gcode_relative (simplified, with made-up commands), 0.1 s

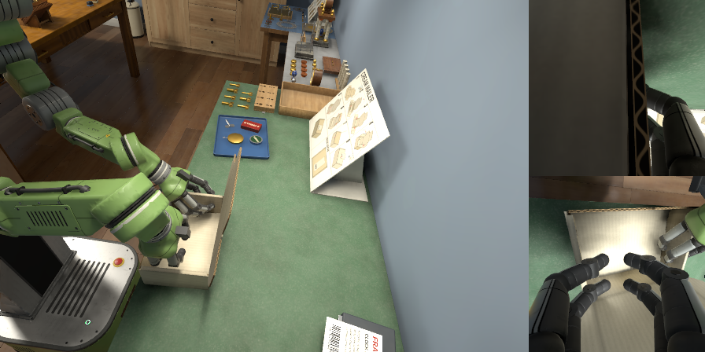R 553 -130 942, 1 36 -93, -5 93 36, 16, tips 18 -16 147, 18 16 147, -18 16 147, -18 -16 147. L 577 57 850, 73 4 -68, -6 100 0, 4, tips 18 10 144, 18 -10 143, -18 -10 143, -18 10 144. Base. Camera 716 -446 1495, 1 71 -70, 99 10 12

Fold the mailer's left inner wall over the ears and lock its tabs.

T1 G91 G1 X4.2 Y6.2 Z0.2 A0.4 B0.1 C-0.5 S16.1
T2 G91 G1 X6.6 Y10.9 Z0.3 A0.0 B-0.1 C-0.6 S0.0
